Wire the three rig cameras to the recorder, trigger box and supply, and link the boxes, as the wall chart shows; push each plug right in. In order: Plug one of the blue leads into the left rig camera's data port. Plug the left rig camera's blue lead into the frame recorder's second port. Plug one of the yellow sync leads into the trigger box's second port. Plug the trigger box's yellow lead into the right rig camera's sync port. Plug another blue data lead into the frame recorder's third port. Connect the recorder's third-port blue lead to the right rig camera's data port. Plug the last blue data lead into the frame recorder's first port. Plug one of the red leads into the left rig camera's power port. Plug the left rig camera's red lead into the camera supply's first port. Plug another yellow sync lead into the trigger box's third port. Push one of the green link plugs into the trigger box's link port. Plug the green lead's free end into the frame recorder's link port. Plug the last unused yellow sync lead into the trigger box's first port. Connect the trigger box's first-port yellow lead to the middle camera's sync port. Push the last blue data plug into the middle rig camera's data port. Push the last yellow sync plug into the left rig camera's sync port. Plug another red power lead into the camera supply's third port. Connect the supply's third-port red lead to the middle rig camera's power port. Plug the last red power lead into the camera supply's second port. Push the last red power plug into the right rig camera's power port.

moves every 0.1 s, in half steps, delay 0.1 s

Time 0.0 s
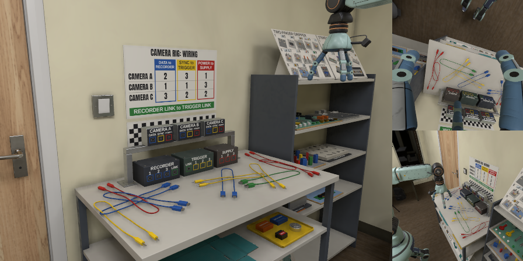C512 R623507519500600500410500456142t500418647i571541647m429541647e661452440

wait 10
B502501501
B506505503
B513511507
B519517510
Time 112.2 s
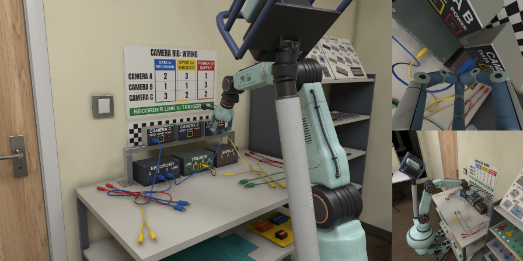C512 R522570576476587544556476579002t500493634i511506631m496506634e576505470

R494502510495500493500
R496502507
R498502503499500497500i499499499m506492494
R499504506i498499499m507492493
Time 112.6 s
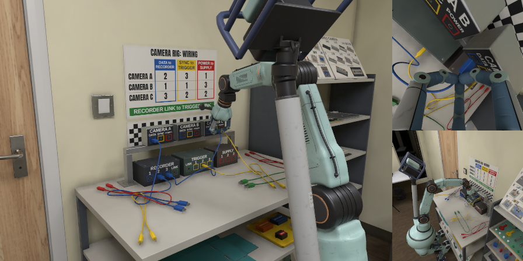C512 R521570577480589541555475580002t500493634i510506630m496507634e574507474

R501506507500500500500t500507495
R501506507i498499499m508491493
R496506507
R493502508i498499499
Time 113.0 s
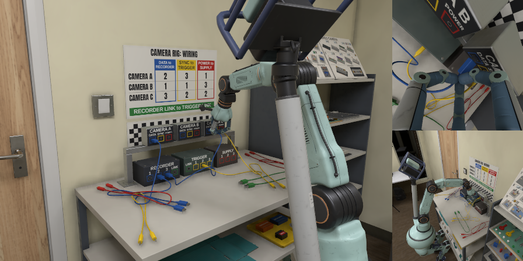C512 R522572578481589541555475580001t500493634i510505629m496506635e574507475

R492498509
R490498510
R490500510
hold
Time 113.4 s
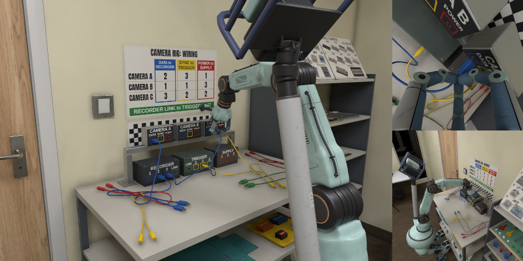C512 R521572578481589541555475580001t500492635i509504629m494505635e573508475

hold
hold
R496498507
R498498503
R502498497
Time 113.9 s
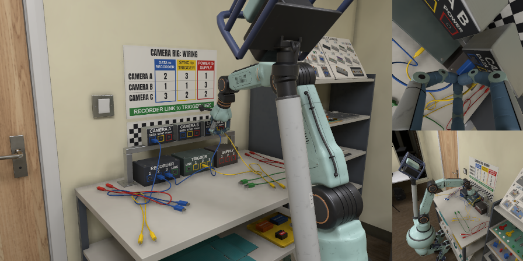C512 R521572578481589541555475580001t500491635i508504629m494504635e573508476

R505498491499500502500
R507496488496500500500
R507492488491498500500t500507495i501501501m508494493
R503492490t500505496i502502502m507495495
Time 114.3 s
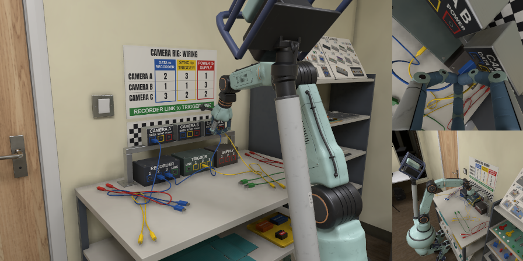C512 R522571577480590540555477580001t500492635i509504629m494505635e574507474

R502494492496500500500
R500498496496500500500t500506496i501501501
hold
Rm508494494
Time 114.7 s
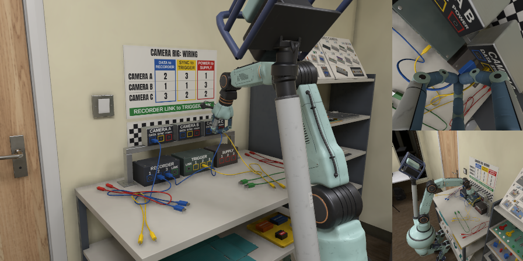C512 R522570575480591536555480581002t500492635i510506630m494505635e574507474

Rt500507495i499499499
hold
hold
R501500498502498497500t500505496i501500501m507494495
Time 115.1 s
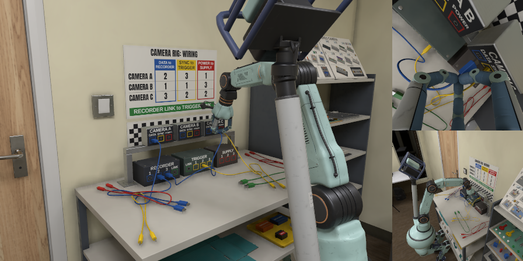C512 R522570575480591535554480582001t500493635i509506630m494505635e574507474

R499500497506494494500
R498500495507494492500
R500500496505494491500
R499500497503496495500t500506496m508494494
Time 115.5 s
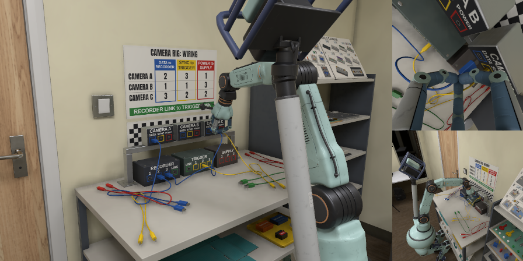C512 R522570575482591537551476582001t500493635i510505630m494505635e574507473

Rt500507495i499500499m508493493
hold
hold
R497502510503498495500t500505496i501500501m507494495
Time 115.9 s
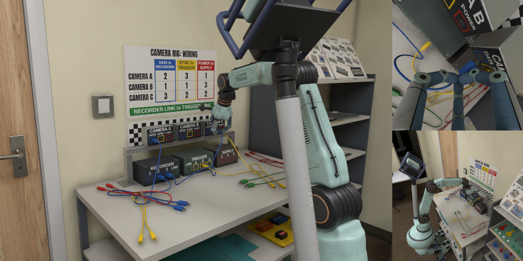C512 R522570574484591539549473583001t500493635i509505630m494505635e574507473

R495506518505496491500
R494508515503496490500
R497504510
R500502504t500506496
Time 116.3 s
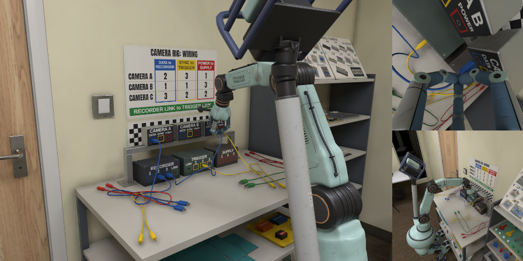C512 R522571577488591540546469584001t500493635i510505630m494505635e572508475

R502506504m508494494
R502506505t500507495i499500499m509493493
R502506505t500506496i501500501m507494495
R500504504m507494494
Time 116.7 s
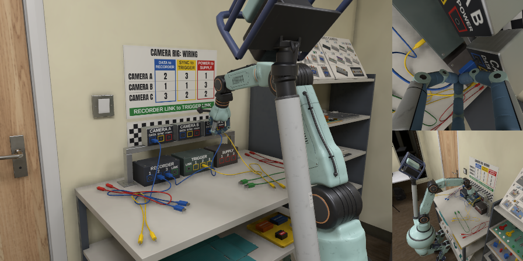C512 R522572578488591540545469584001t500493635i510505630m494505635e572509476

R498500503m507494495
R495498504t500506495i499500500m508493494
R494498506t500507495
R494498506i498499499m509493493
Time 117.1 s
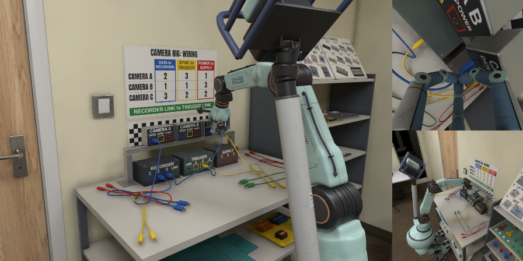C512 R522572579488591540545469584001t500493635i510505631m494505636e572509477

Rt500508494m510492492
Ri498499498m511492491
Rt500509493
Rt500510493i497498498m512491490
R493498505t500511492i496498497m514490489
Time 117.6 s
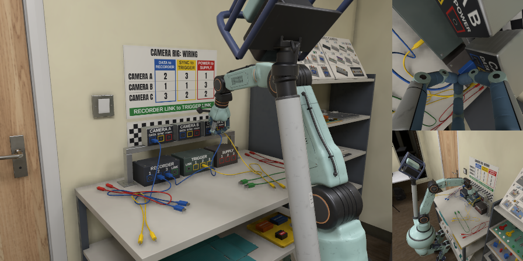C512 R521572579488591540545469584001t500493635i508505630m494505636e571509477

R491496504
R492496507i496498497m514490488
R491498511
R490500513
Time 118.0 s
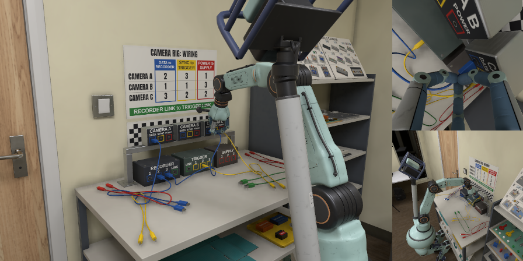C512 R521571578489591540545469584000t500493635i508505630m494505636e571509478

R488502514
R487502515
R487500515
hold
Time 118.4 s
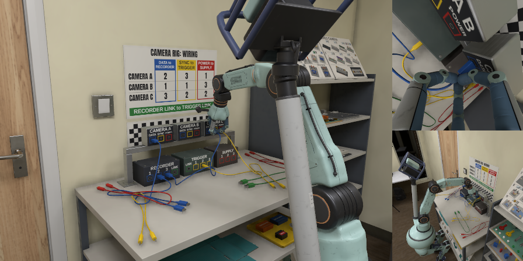C512 R520571580488591540545469584000t500493635i508504629m494505636e570510479

hold
hold
R494502506
R499502502
R501502498
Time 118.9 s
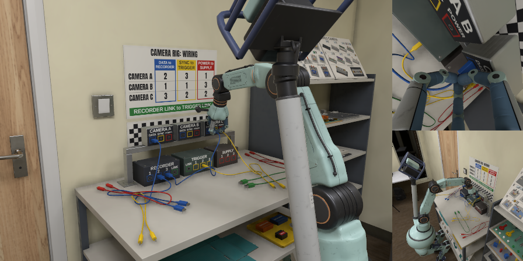C512 R520571580488591540545469584000t500493635i508504629m494505636e570510479

R502502497
R505502496t500505494i499499499m508493491
R505500496t500496496i503502501m499498495
R505498496t500490499i506504503m492502497
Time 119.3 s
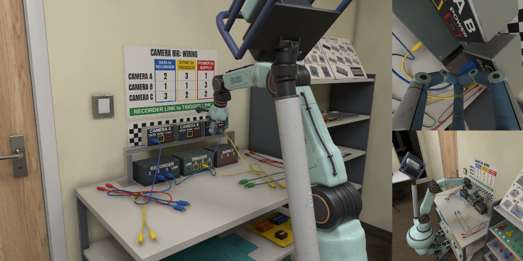C512 R520571579488591540545469584000t500493635i508505630m494506635e571509478

R507494492t500490499i506504503m490503498
R507486492t500493500
R507480492m496502501
R507474492
